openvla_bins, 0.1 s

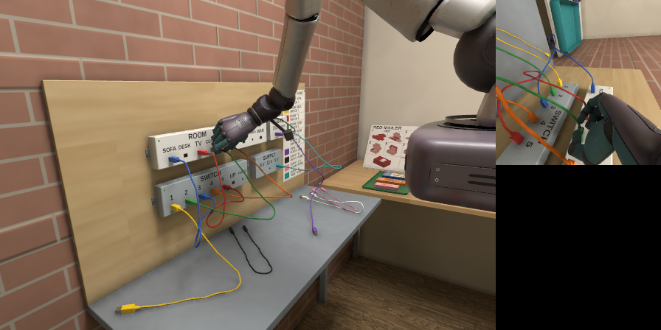R -81 -38 845, -56 56 61, -61 21 -76, 5, tips 17 32 106, 18 60 108, 7 44 74, -10 40 66, -22 39 59. Base. Camera 1278, -4 -97 -24

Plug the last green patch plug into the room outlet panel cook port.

128 128 128 128 128 128 1 128 130 128 128 127 128 128 128 128 128 128 128 128 128 128 128 128 128
